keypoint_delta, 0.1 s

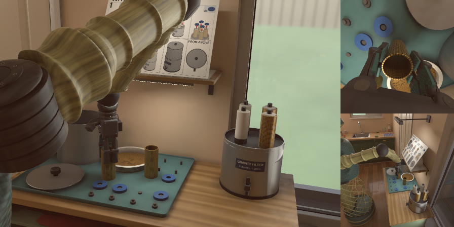R -208 536 1188, 0 100 0, -41 0 91, 48. Base. Camera 631, 1 30 96, 100 -3 0

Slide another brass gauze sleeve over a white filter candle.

R502489500495499508503500490 B500500500
